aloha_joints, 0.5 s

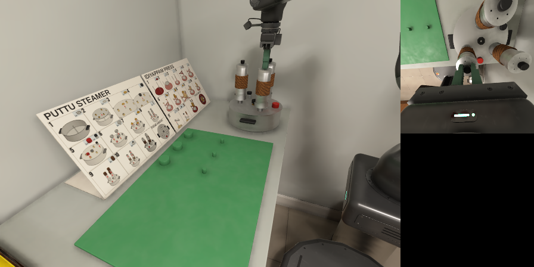R joints 18 32 70 0 78 -31, 542 -223 291, 0 -1 -100, 22 -97 1, 16. Torso joints 457. Base. Camera 254 604 468, 53 -68 -50, -80 -59 -4
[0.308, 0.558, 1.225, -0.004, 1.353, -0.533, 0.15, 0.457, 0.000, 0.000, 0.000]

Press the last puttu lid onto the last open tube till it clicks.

[0.312, 0.554, 1.224, 0.004, 1.362, -0.537, 0.29, 0.456, 0.000, 0.000, 0.000]
